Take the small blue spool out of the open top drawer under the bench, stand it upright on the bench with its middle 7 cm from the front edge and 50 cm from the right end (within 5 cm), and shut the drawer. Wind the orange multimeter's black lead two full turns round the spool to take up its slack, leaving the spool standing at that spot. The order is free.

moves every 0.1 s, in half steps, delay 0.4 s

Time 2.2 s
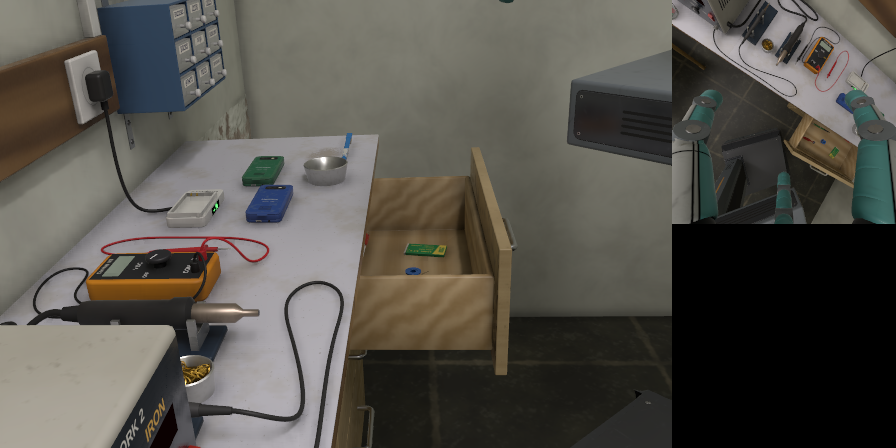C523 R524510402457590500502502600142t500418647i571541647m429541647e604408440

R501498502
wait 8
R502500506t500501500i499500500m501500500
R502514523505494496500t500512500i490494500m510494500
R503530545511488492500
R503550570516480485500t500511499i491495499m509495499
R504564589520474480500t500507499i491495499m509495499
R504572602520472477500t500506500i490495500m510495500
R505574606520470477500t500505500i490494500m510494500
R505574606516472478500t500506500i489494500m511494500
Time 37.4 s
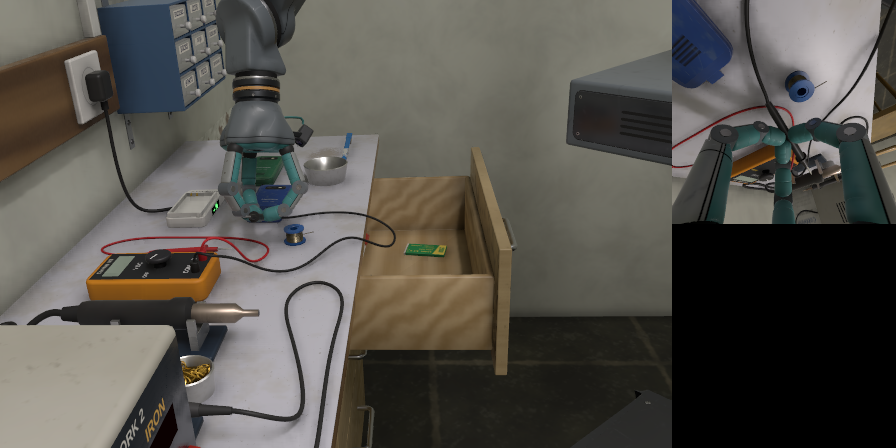C523 R471585445496593463541468415002t500493632i512507632m494502632e531472463

hold
hold
R507498482503492500500
R510500463504482499500
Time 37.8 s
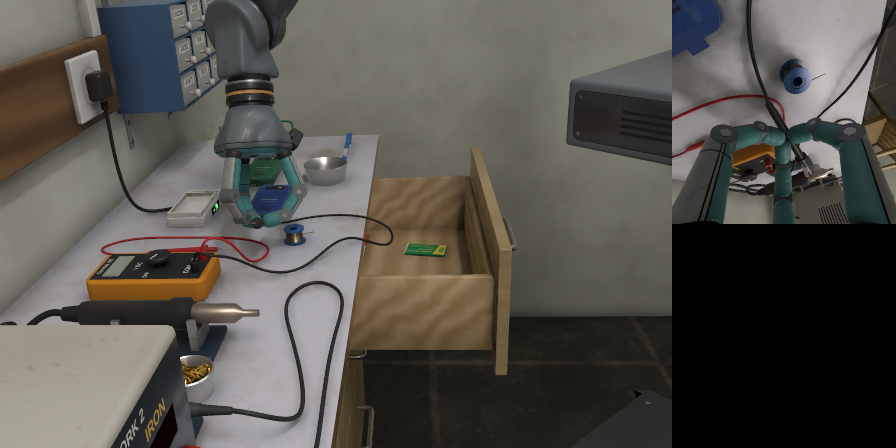C523 R472586441500593463550468420002t500493632i512507632m494502632e530474460

R513502438508472501500
R511506424511466502500
R509508416516470501500
R505510414521476502500
R501512417524486505500
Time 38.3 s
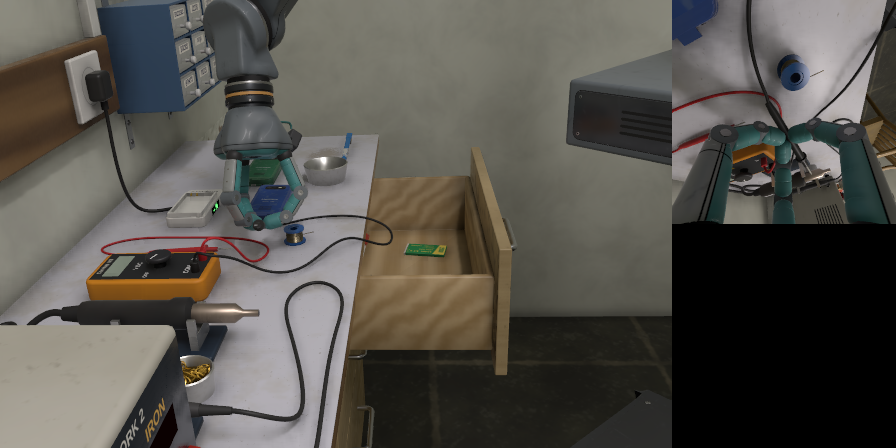C523 R473586437502593464555469422002t500493632i512507632m494502632e530474456

R497516422525492506500
R495522434529498508500
R494528445532502509500
R494526462527502510500
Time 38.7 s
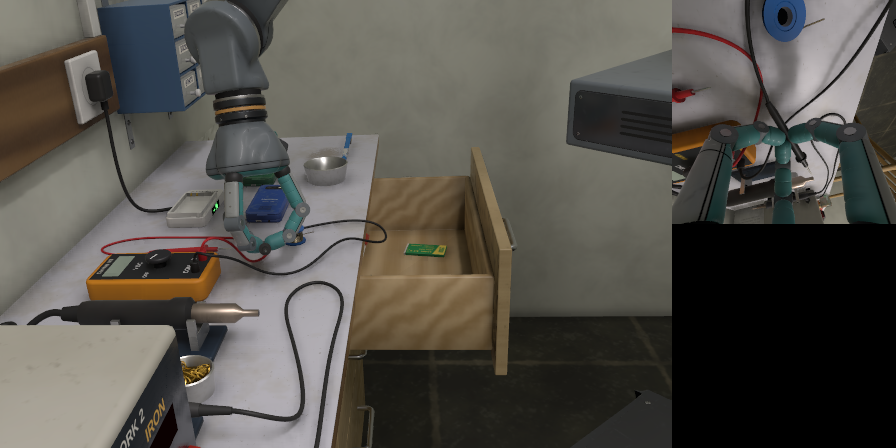C523 R474588423507596474568477430002t500493632i512507632m494502632e530476443

R496520478520502507500
hold
R502504499
hold
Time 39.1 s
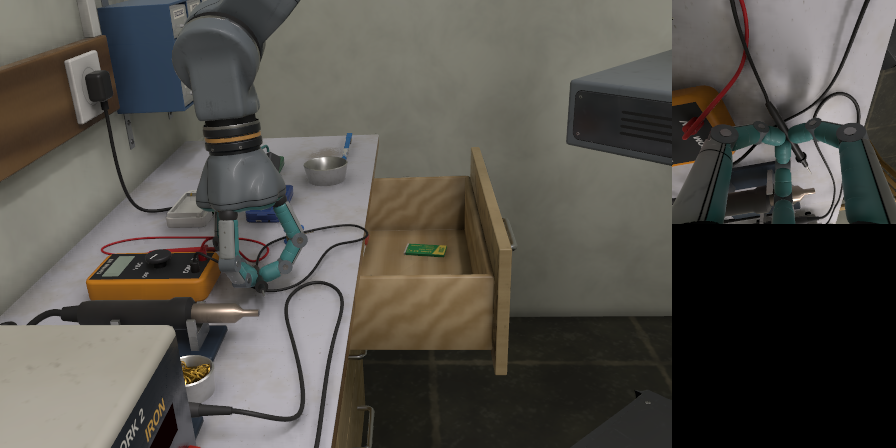C523 R473592412503600491569492428002t500493632i512507632m494502632e531480431

hold
hold
Rt500506496i490494494
Rt500502497i494497496m504499496
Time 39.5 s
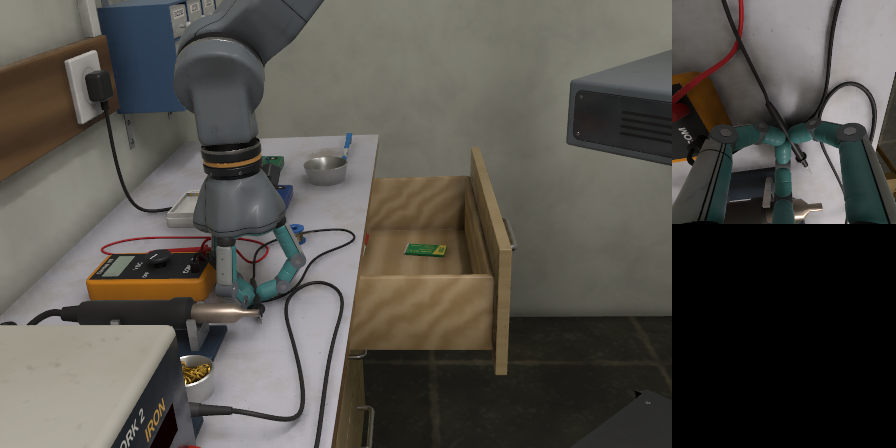C523 R472594411500600498569498428002t500493632i512507632m494502632e531482428

Rt500493500i501501499m495504499
Rt500487500i506503500m489508500
Rt500487501i506504501m488509501
Rt500491501i506503501m490507502
Rt500497500i503502500m496503501
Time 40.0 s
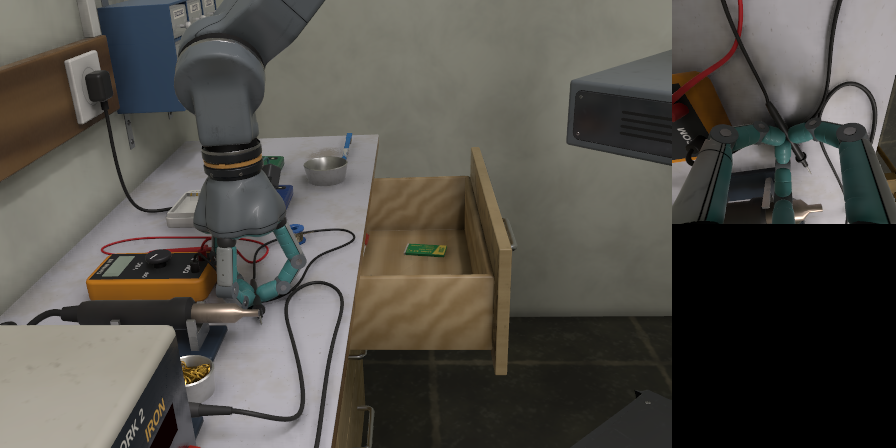C523 R472594411500600498569498428004t500492632i512507632m493502632e531482428

hold
hold
hold
hold
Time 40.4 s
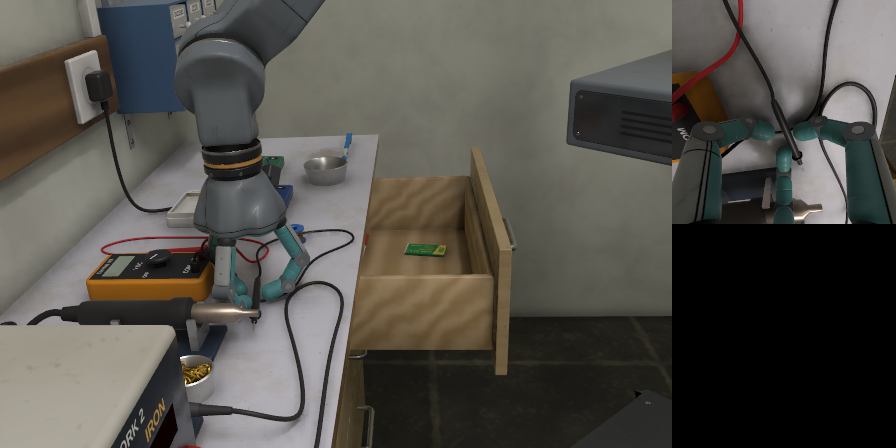C523 R472594411500600498569498428027t500479633i518511633m481511632e531482428

hold
hold
hold
R502498503
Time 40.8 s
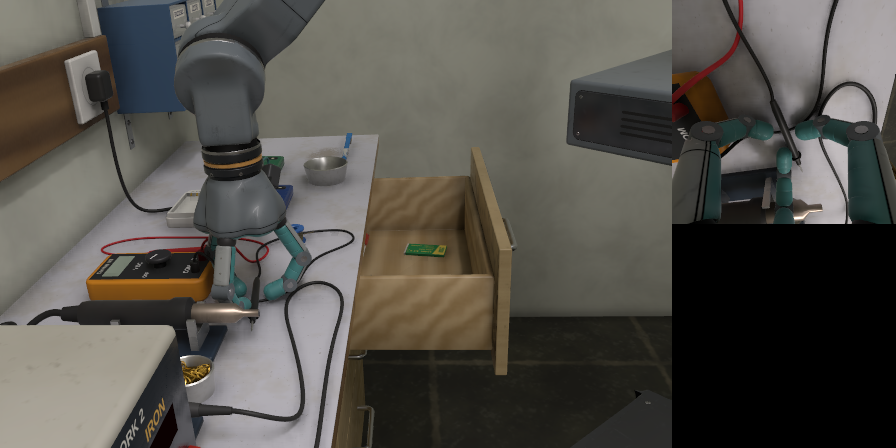C523 R472594411500600498569498428027t500479632i519511632m481511633e531482428

hold
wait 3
R502480499
R502460499
R502436499
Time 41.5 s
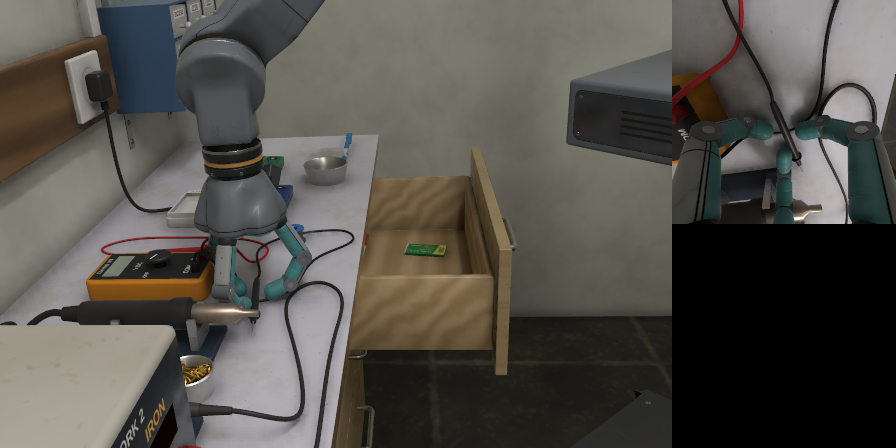C523 R472594411500600498569498428027t500479632i519511632m481511633e531482428

R501428502500506500500
R501444502502542499500
R501470502500582497500
R503492500500614497500
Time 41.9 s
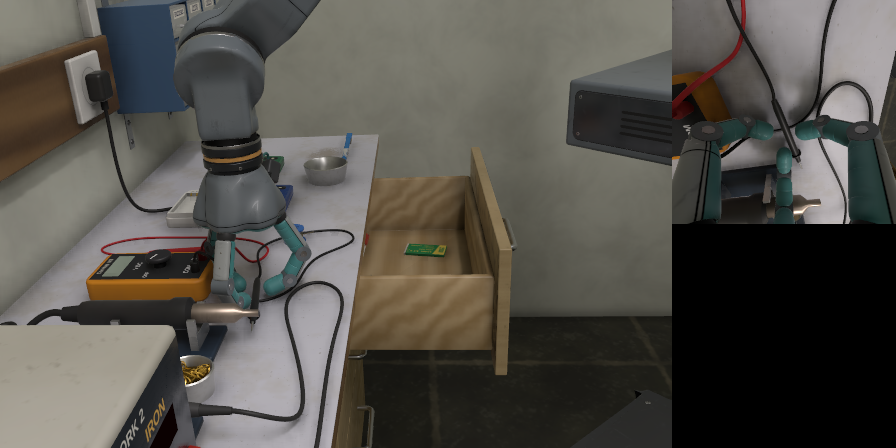C523 R472591411500600498569498428027t500479632i519511632m481511633e532478429

R501498502500624497500
R501498502500626497500
R501498502500626497500
R501498502500626497500
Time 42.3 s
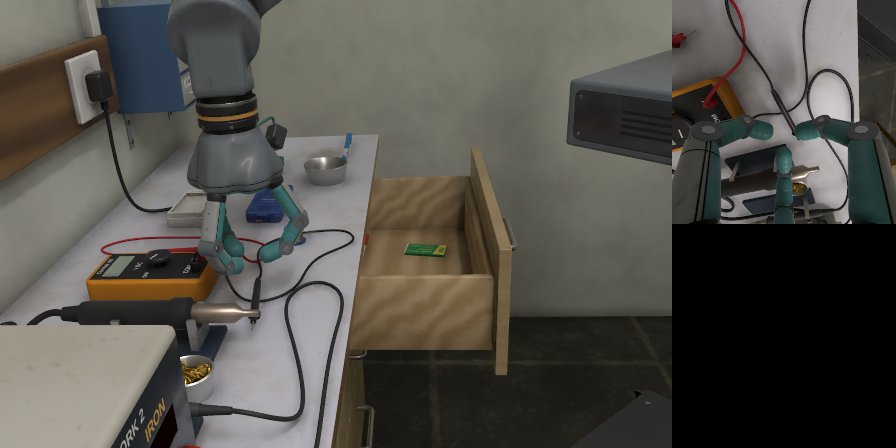C523 R472582411500600498545498411027t500479632i519511632m481511633e534473429

R503498500502626499500
R503498500502626499500
R503498500500626500500
R501498502499626498500
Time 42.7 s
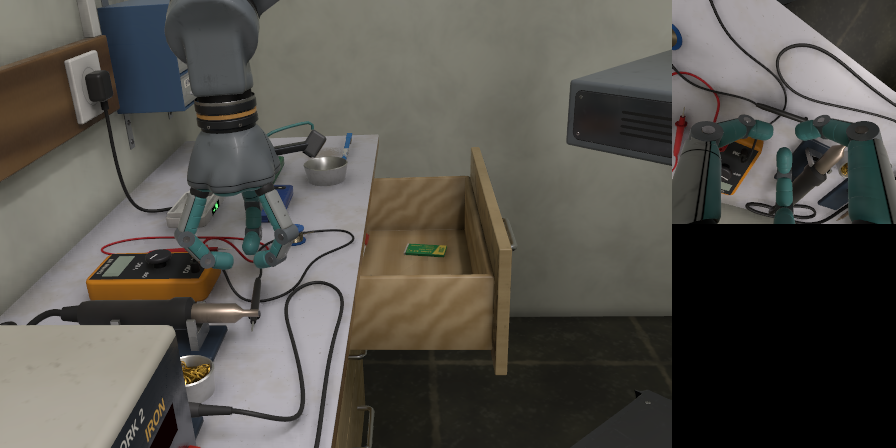C523 R472582411501600498471499404027t500479632i519511632m481511633e534473429

R501498502499626498500
R501498502500626497500
R501498502500620497500
R501498502500584500500
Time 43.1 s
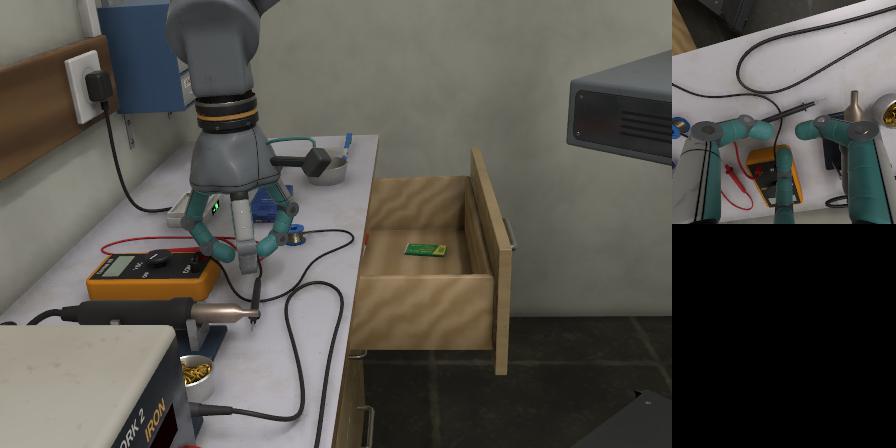C523 R472582411500600499413499450027t500479632i519511632m481511633e534473429

R501498502500544500500
hold
hold
hold
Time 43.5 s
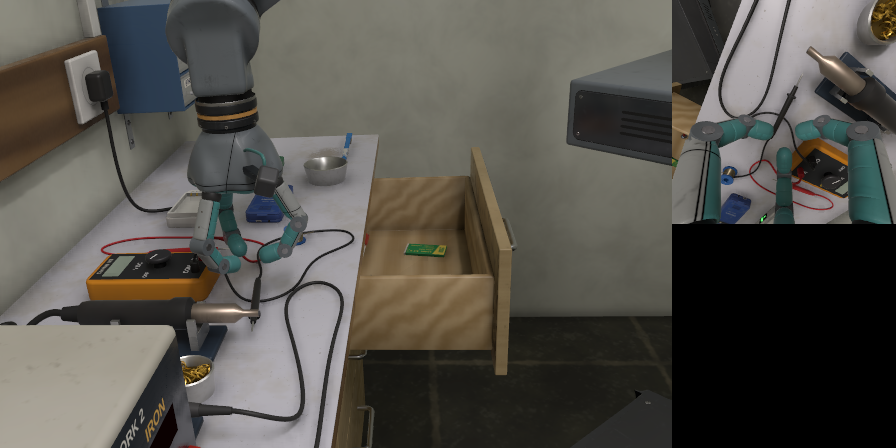C523 R472582411501600498401501514027t500479632i519511632m481511633e534473429

R502498499500542500500
R502496499499584498500
R502496499500616497500
R501496502500624497500
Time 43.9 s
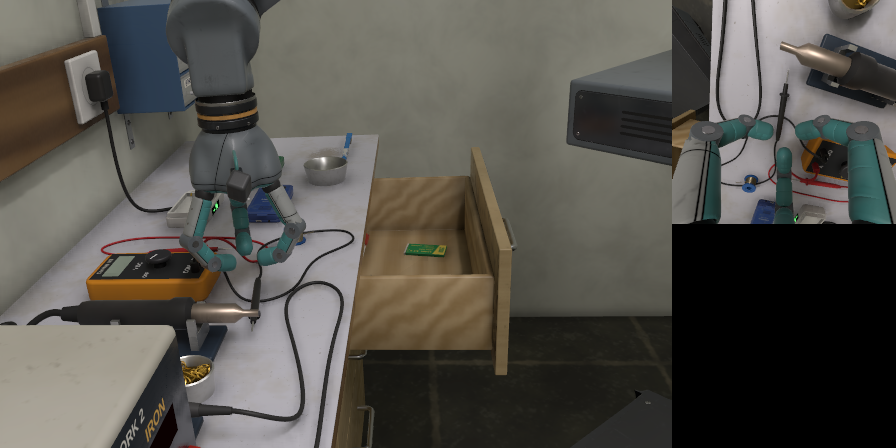C523 R472582411500600498405501533027t500479632i519511632m481511633e534473429

R501498502500626497500
R501498502502626499500
R501498502502626499500
R501498502502618499500
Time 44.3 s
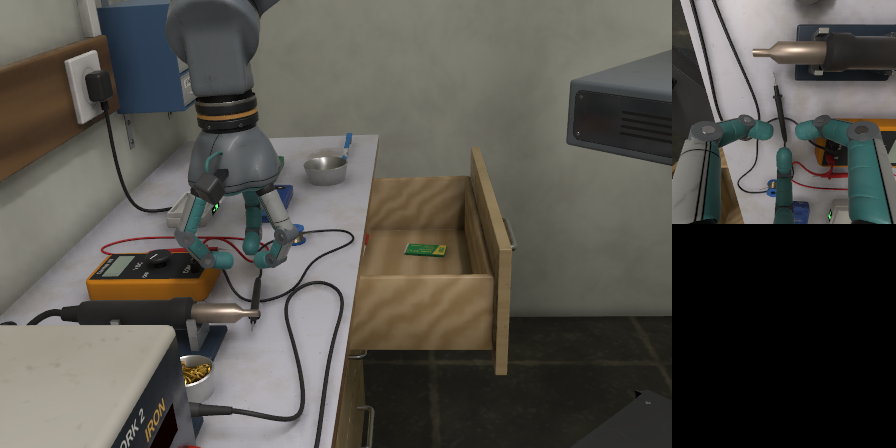C523 R472582411501600498431502573027t500479632i519511632m481511633e534473429

R503498500500584500500
R503498500500544500500
hold
R500498500
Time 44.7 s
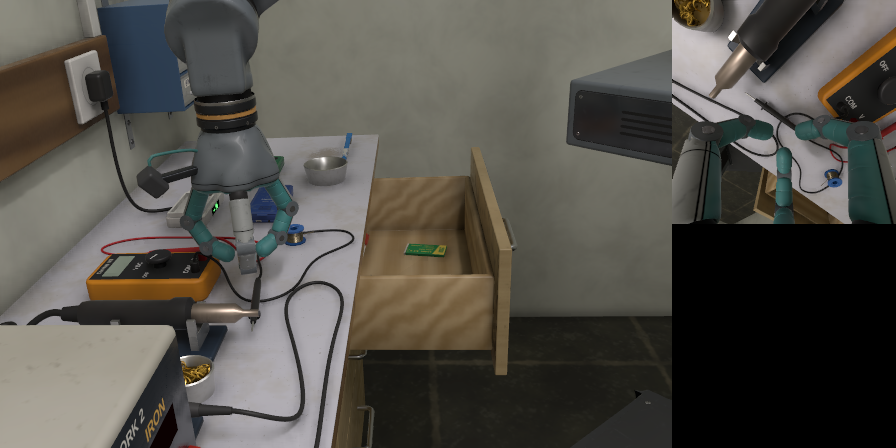C523 R472582411501600498491502600027t500479632i519511632m481511633e534473429

hold
hold
R501518494500512500500
R499540486503526500500
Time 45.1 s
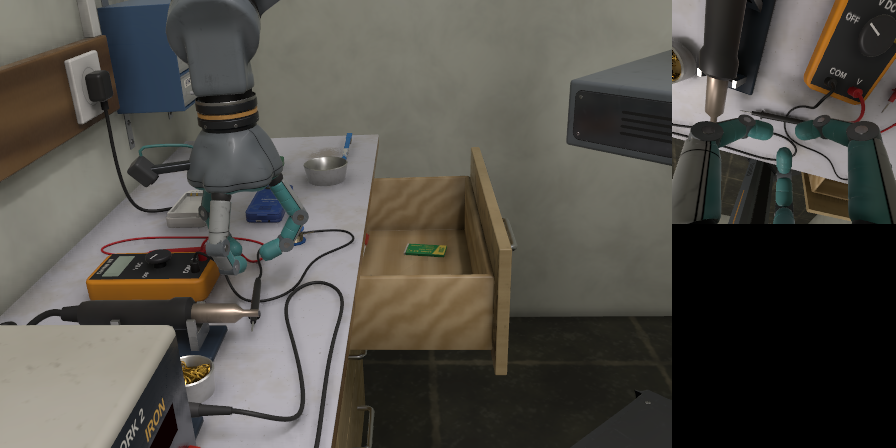C523 R472582411500600498528501596027t500479632i519511632m481511633e534473429

R500554480503532500500
R498552481503528500500
R500542490501518502500
R500534497
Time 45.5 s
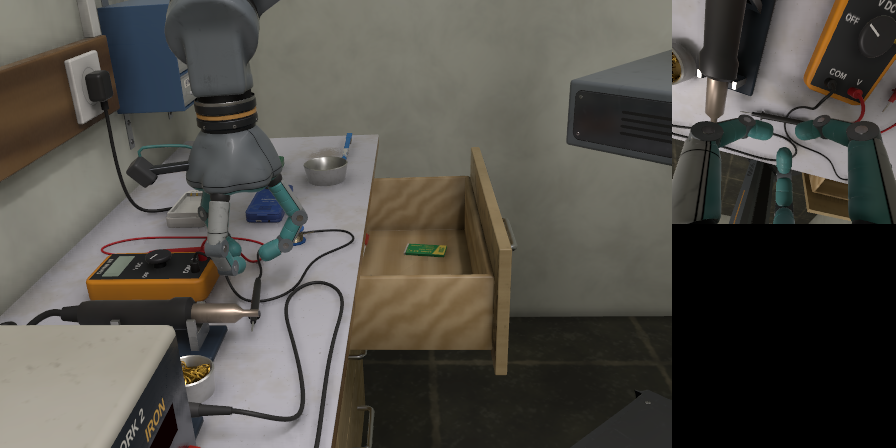C523 R472583410500600498529501596027t500479632i519511632m481511633e533474429

R502520499
hold
hold
hold
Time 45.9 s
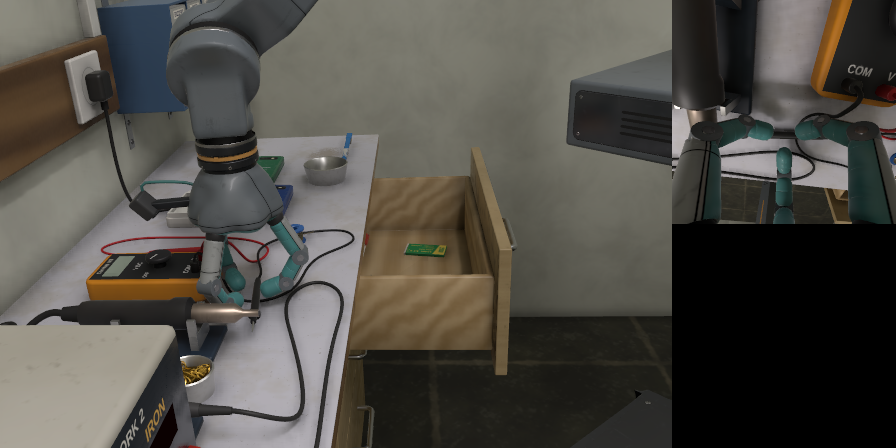C523 R472593407500600500545500589027t500479632i519511632m481511633e532483426

hold
Rt500505500i496498500m504497500
hold
Rm504497500
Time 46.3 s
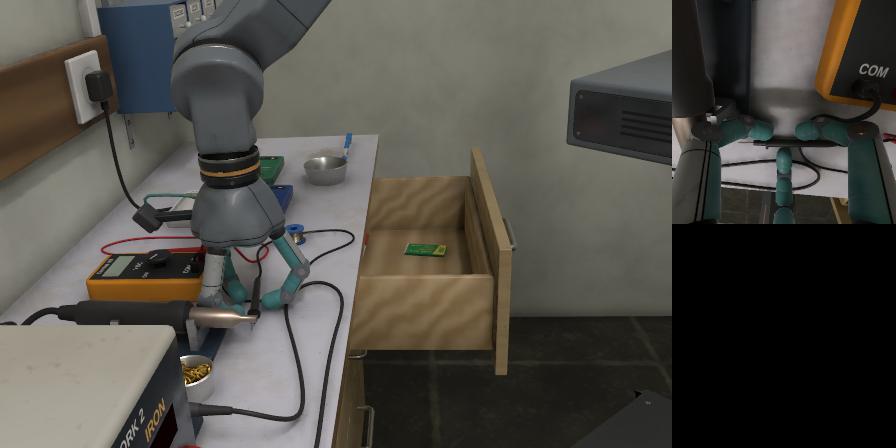C523 R472595407500600500546500589027t500479632i519511632m481511633e532484425

Rt500504500i496497500m504497500
Rm504498500
Rt500503500i496498500m505498500
R501498502t500504500i496498500m502499500
Rt500504500i496498500m500500499
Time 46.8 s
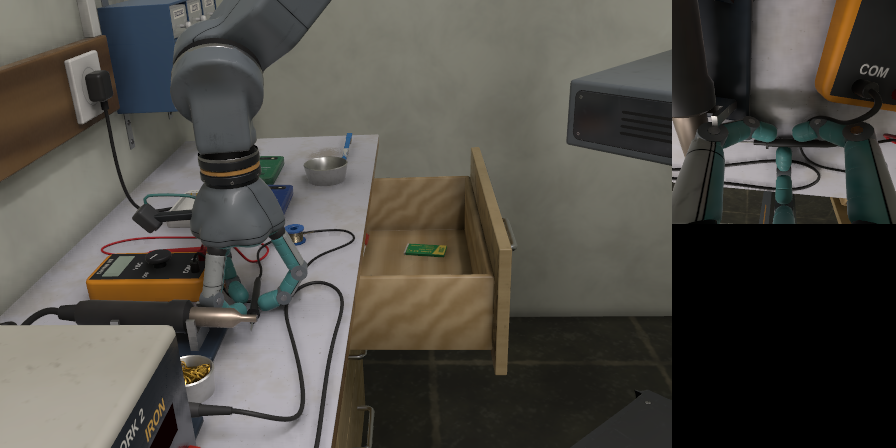C523 R472595407500600500546500589019t500483632i516509632m485509633e532484425

Rt500499500i496498500
Ri495498500m500500499
Ri495498500
Ri495497500
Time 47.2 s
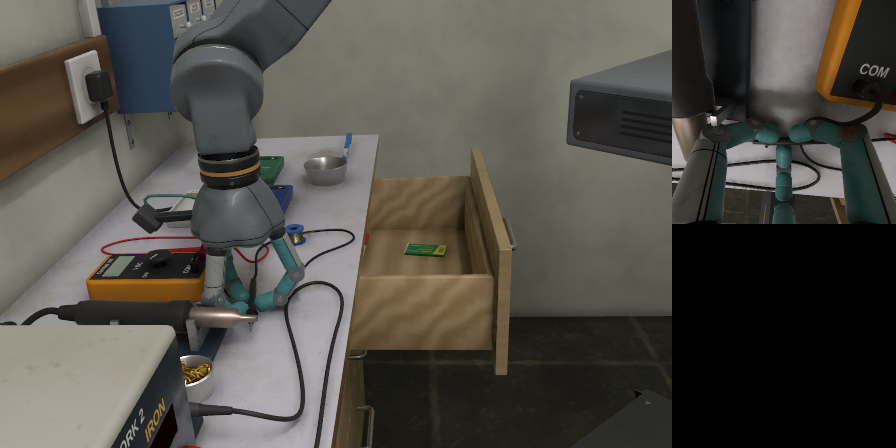C523 R472595407500600500546500589012t500487632i513507633m488507633e532484425

Rt500502499i498499498m503499498
Rt500506497i493497494m509496495
Rt500510494i489494489m513493491
Rt500509494i488494489m514493490
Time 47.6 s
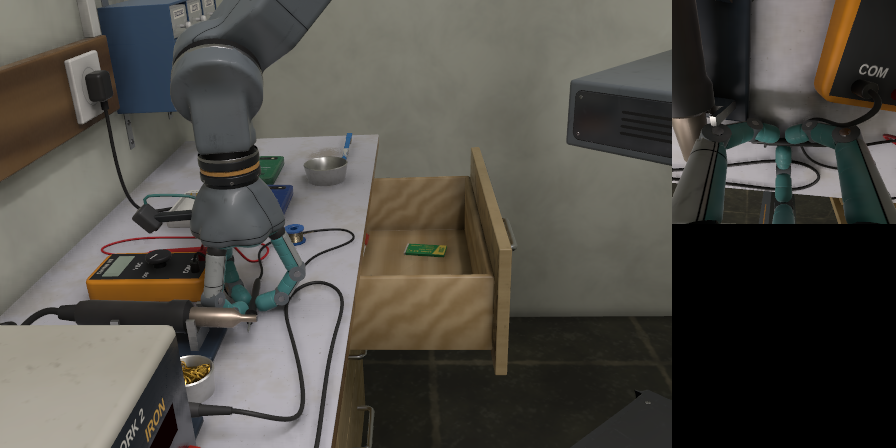C523 R472595407500600500546500589010t500486633i508504633m486507633e532484425

Rt500508495m514493490
Ri488495491
Rm513493491
hold
